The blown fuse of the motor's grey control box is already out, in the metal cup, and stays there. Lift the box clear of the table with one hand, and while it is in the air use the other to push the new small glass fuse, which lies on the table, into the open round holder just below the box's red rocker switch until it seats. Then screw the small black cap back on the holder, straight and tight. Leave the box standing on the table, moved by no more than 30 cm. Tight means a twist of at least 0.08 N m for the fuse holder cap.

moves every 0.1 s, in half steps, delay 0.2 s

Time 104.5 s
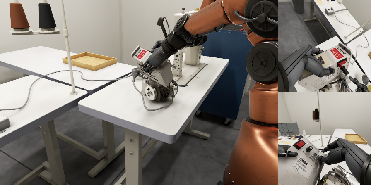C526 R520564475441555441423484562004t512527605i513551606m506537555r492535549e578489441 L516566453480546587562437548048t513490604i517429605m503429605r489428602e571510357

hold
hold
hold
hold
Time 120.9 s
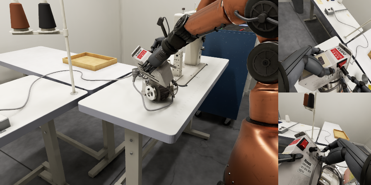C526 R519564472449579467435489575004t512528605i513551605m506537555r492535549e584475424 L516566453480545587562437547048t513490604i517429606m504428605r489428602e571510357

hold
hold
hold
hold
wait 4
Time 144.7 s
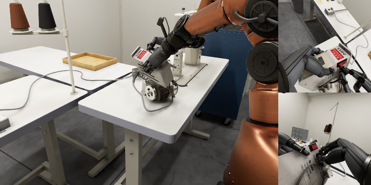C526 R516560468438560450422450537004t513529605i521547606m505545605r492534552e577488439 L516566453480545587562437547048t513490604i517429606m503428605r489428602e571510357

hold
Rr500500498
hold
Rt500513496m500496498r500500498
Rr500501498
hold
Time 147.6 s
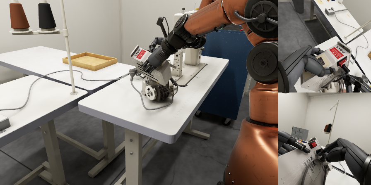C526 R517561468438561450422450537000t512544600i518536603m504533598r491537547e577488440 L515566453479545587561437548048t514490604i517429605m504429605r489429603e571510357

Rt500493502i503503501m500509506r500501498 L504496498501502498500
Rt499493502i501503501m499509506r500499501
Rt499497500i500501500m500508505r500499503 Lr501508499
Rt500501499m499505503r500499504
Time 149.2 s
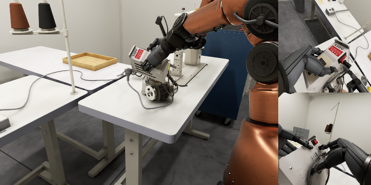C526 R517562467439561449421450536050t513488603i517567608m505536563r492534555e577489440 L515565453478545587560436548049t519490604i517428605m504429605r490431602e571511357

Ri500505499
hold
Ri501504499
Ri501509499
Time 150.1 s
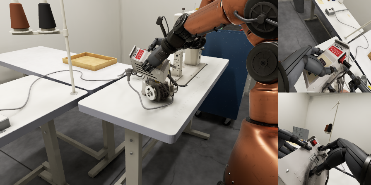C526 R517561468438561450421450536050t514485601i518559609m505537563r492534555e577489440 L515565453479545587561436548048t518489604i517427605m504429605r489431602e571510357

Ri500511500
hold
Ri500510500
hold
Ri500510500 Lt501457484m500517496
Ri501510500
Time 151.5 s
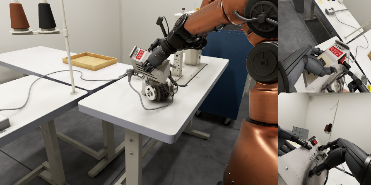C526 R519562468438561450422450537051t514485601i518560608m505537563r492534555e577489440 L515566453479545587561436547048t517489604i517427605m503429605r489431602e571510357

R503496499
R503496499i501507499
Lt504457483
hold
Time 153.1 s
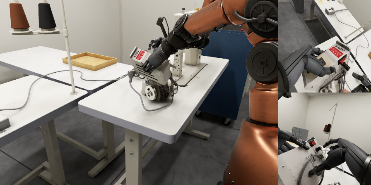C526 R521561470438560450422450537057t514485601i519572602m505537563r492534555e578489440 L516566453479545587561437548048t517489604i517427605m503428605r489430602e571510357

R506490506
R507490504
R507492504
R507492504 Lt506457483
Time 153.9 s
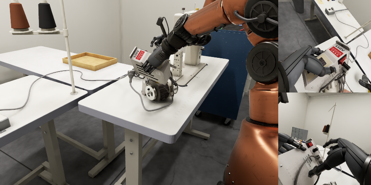C526 R524558473438560450422450537057t514485601i519572602m505537563r492534555e579488440 L516566453479545587561437548048t518489604i517427605m503428605r489430602e571510357

hold
hold
R501496498t499509503i496497502
R498496499499500497500t498522503i493486503
R494494498498498496500
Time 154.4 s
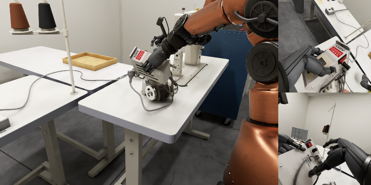C526 R524558473438560450422450537057t514485601i519572602m505537563r492534555e579488440 L516566453479545587561437548048t518489604i517427605m503428605r489430602e571510357

R491492499498498496500i497488501 Lt506457483
R490492501499498494500t500510500i500496500
R490492501497496493500t500510500i500496500
R490490501496496495500t500510500
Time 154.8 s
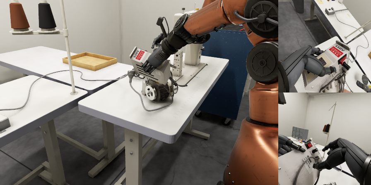C526 R522557473440562449420453537029t512506605i513558605m505537563r492534555e579487439 L516566453479545587561437548048t518489604i517427605m503428605r489430602e571510357

R490490501498498496500t500510500
R488492500499498494500t500505500i500499500
R488492500497498493500t501508499i502490498m500500499
R490490501497496493500t500504500i500499500
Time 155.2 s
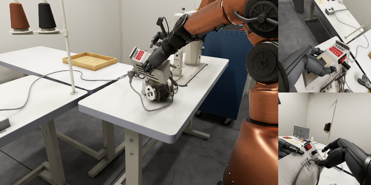C526 R520556473444563446417457536016t512517605i513556605m505537563r492534555e578487439 L516566453479546587561437548048t519489604i516427605m503429605r489431602e571510357

R491490499497496493500t500507499i500495499
R491492499497498493500t501518495i502487495m500500498r500501498
R490492501498498496500t500501500i500503500m500500501r500500501
R491492499498498496500m500500501
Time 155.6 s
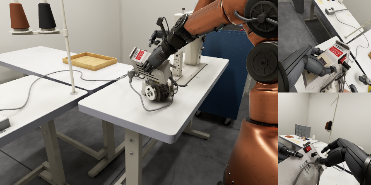C526 R518554473449565443414462534007t513524604i513551605m505537562r492534555e577487438 L516566453479546587561437548048t519489604i516427605m503429605r489431602e571510357

R492494497498498496500i498511503
R493498496
R494502494
R494504494
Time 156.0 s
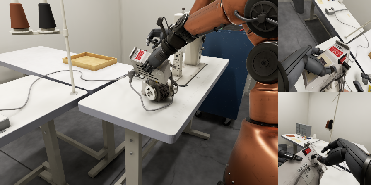C526 R516553473452565442413465534008t513524604i513554605m506537562r492534556e577487438 L516566453479545587561437548048t519489604i516427605m503429605r489431602e571510357

R496504492
R497504493
R497502493
R497504493
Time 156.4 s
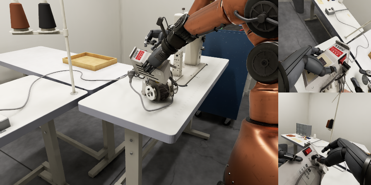C526 R514554472452565442413465534009t513523604i513555605m506537563r492534556e576487438 L516566453479546587561437548048t519489604i516427605m503429605r489431602e571510357

R497504493
R499502494
R501500496
hold
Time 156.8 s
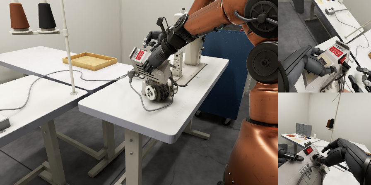C526 R513556471452565442413465534009t513523604i513555605m506537563r492534556e576487438 L516566453479545587561437548048t519489604i516427605m503429605r489431602e571510357

hold
R501498498
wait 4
R499500497
R499502494
R496504492
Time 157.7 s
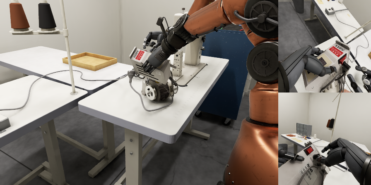C526 R513556471452565442413465534009t513523604i513555605m506537563r492534556e576487438 L516566453479545587561437548048t519489604i516427605m503429605r489431602e571510357

R494504491
R494506491502500501500
R494506491
R494504494502500501500
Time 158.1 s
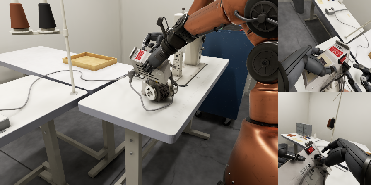C526 R512557470451565442413465534009t513523604i513555605m506537563r492534556e575487438 L516566453479545587561437548048t519489604i516427605m503429605r489431602e571510357

R496502495
hold
hold
R501498498
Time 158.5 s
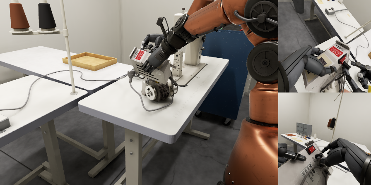C526 R511558469451565442413464534010t513523604i513555605m506537563r492534556e575488438 L516566453479546587561437548048t519489604i516427605m503429605r489431602e571510357

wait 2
Rt500505500i500496500
hold
Rt500505500i500495500
Rt500499500i501495500 Lt503458484i500530494r500507499
Ri501495500
Rt500501500i501497500
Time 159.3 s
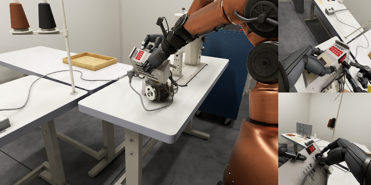C526 R511558469451565442413464534005t513526605i513551605m506537563r492534556e575488438 L515566453479545587561437548048t520489604i516427605m503429605r489431602e571510357

Rt500507498i500496498m500500499r500500499
Rt501512497i501493497m500500497r500500498
Rt501514496i501490496r500500497
Rm500500497
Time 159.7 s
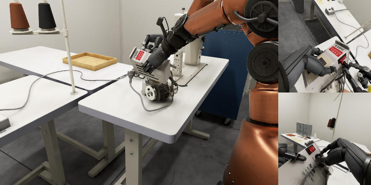C526 R511558469451565442413464534003t513526604i513548605m506537562r492534555e575488438 L515566453479545587561437548048t519489604i515427605m503429605r488431602e571510357

Rm500500497r500500498
Rr500500498
Rm500500497r500500498
Rr500500498
hold
Rm500500498r500500498
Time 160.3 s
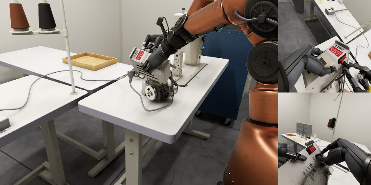C526 R511558469451565442413464534002t512527604i513547605m506537556r492534551e575488438 L516566453479545587561437548048t519489604i515427605m503429605r488431602e571510357

hold
Lt502458484m502518496
Rm500500498r499501498
hold
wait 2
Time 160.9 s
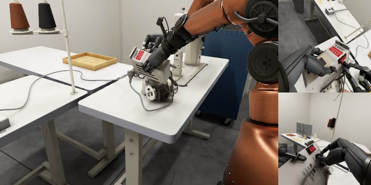C526 R511558469451565442413464534002t512527605i514547605m506537554r491534548e575488438 L515566453479545587561437548048t518489604i516427605m503428605r488431602e571510357

Rt502514495i502489495m500501499r500501499
R502498497t502518494i503486494
hold
Ri502485494r500501500
Ri501485493
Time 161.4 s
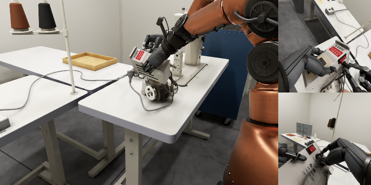C526 R511559469451566442413464534002t513528604i516547605m506538552r491536547e575488438 L516566453479545587561437548048t518489604i516427605m503428605r488431602e571510357

hold
hold
R503498499490512489500
R503498499483524479500
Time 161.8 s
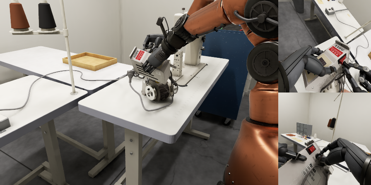C526 R511559469451565442413464534002t512528604i516547605m506538552r491536547e575488438 L515566453479545587561437548048t518489604i516427605m503428605r488431602e571510357

R501496498488518485500
Rt504518494
hold
hold
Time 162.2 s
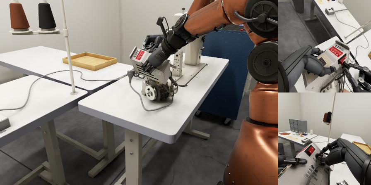C526 R511559469451566443414476546002t511528604i516547605m506538552r491536547e576484435 L515566453479545587561437548048t518489604i516427605m503428605r488431602e571510357

hold
hold
R501498498493510493500t505518493i500486494
R503498499487518487500
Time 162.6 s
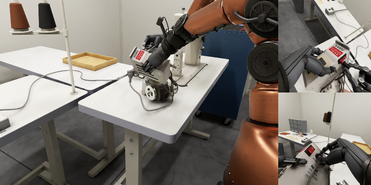C526 R511559469451566443414476546002t512528604i516547605m506538552r491536547e576485435 L515566453479545587561437548048t518489604i516427605m503428605r488431602e571510357

R503496499490512489500
hold
R500498500t507518493 L501494498
hold
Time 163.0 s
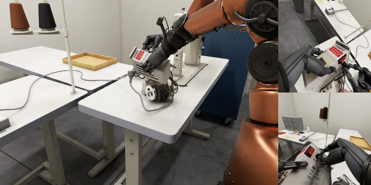C526 R511559469451566442417486554002t511527604i514547605m506538552r491536547e577483433 L516566453479545587561437548048t518489604i516427605m503428605r488431602e571510357

hold
hold
hold
R503498499491512492500t508521492i503484493
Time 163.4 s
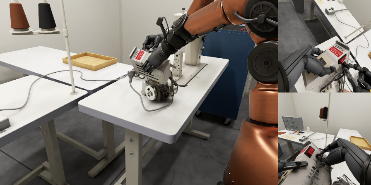C526 R511559469451566442417485554002t511527604i514547605m506538552r491536547e577483433 L515566453479545587561437548048t518489604i516427605m503428605r488431602e571510357

R503498499485522483500t508522492
R501496498488516485500
Rt508522491i502483492
hold
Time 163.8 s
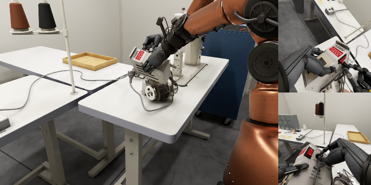C526 R511559469451566442422497562002t511528604i515547605m506538552r491536547e578481430 L515566453479545587561437548048t518489604i516427605m503428605r488431602e571510357

hold
Ri500482491
hold
hold
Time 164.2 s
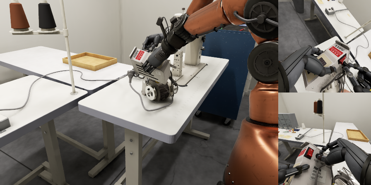C526 R511559469451566442422497563000t516529604i517545604m506538552r491536547e578480430 L516566453479546587561437548048t518489604i516427605m503428605r488431602e571510357

R503500499493510493500t497514494i502488494 L499492497504500501500t506457483m500518496r501507500
R502500497487516487500
R502498497492512490500t493497503i499508503m499499510r500497508
Rt494498503
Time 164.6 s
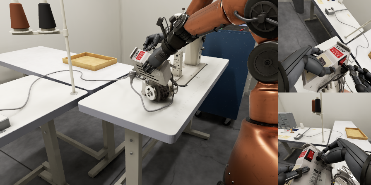C526 R511559469451565442426504567000t519536602i515542603m506538552r491536547e579479429 L516566453479545587561437547048t516489604i516427605m503428605r488429602e571510357

Rt494499502 L501492498
Rt496502501m500500503r500500503
Rt498505498i501493498r500501501
Rt499513494i502484494m500500497r500501498
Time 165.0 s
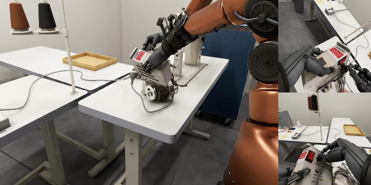C526 R511559469451566443428506569000t515535604i514549606m505537562r491533555e579479428 L516566453479545587561437548048t516489604i516427605m502428605r488429602e571510357

Rt500519490i504478490 Lt507458483r500508500
R501498498t500518491m500500497 L502494497
Rt499515493i503483492m500500497r500500498
Rt498506497i501492497r500500498
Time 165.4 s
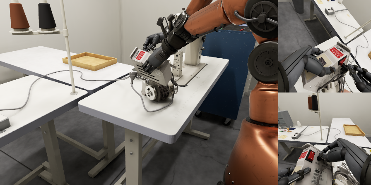C526 R511559469451566443428506569000t516538603i514545605m505537559r491534553e579479428 L516566453479545587561437547048t517489604i516427605m502428605r488429602e571510357

Rt497499500i500499500m500500497r500500498
R504496501t498498500i500499500r500500498
R507492504i500499500m500500498r500501498
R510488507t498500499m500500499
R514484512t499508496i502492496m500500501r501500500
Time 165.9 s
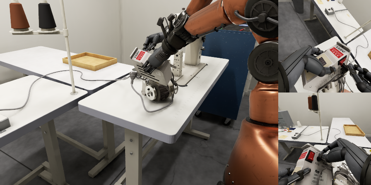C526 R511558469451566443428506569000t516536603i514546605m505537556r491534550e579479428 L516566453479545587561437547048t517489604i515427605m502428605r488429602e571509357

R516480515t499515493i503485492m501500500 Lt507457483
R515478514t500517492i503483491m500500499r500500499
R514482512t499509496i501491496m500500498r500500498
R511486509t498495501i499503502m500500507r500499506
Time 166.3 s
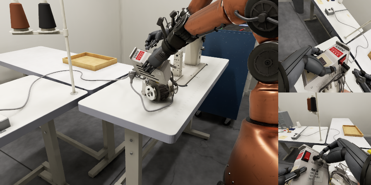C526 R514555472451566443428506569000t515537602i515544604m506537556r492535550e580478428 L516566453479545587561437547048t519489604i515427605m502428605r488430602e571509357

R507490504i499502502
hold
Ri500498500 L501494498
Rt500499501
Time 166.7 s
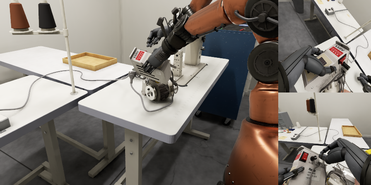C526 R515553474451566443428506569000t513533603i514547606m506537562r492534555e581478428 L516566453479545587561437547048t520489604i515427605m502428605r488431602e571509357

R501498498i501497500
Rt500499501i500501500
Rt499490502i500512502m499500509 Lt503458483
Rt500478503i501527503m498512529
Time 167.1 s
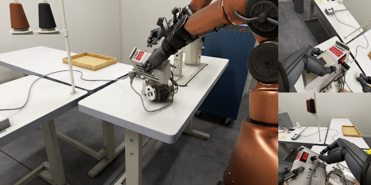C526 R515553474451566443428506569000t513532604i514544606m506537563r492534556e581478428 L516566453479545587561437547048t520489604i515427605m502428605r488431602e571510357

Rt500464500i502541499m499531539
Rt501468498i504535497m500549533
Rt500477496i505522496m501544515
Rt500488497i504512497m501522503
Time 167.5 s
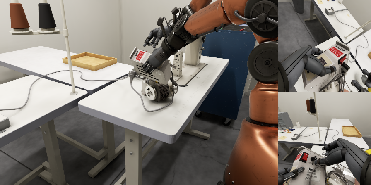C526 R515553474451566443428506569056t513501606i516577607m504563602r492534556e581478428 L516566453479545587561437547048t519489604i515427605m502428605r488430602e571510357

Rm501510499
hold
Rt500508501i500496500m500494500
R501498498502496504500t500516501i500488501m500488500
